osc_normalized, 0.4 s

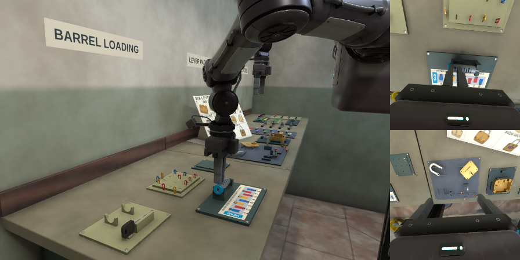R 417 -316 286, 0 0 -100, 0 -100 0, 110. L 399 236 67, 0 0 -100, -2 -100 0, 9. Base. Camera 185 856 325, 42 -89 -19, -90 -43 3

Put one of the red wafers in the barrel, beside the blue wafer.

[0.000, 0.000, 0.000, 0.000, 0.000, 0.000, -1.00, 0.040, -0.008, 0.068, 0.000, 0.000, 0.000, 0.75, 0.000, 0.000, 0.000]
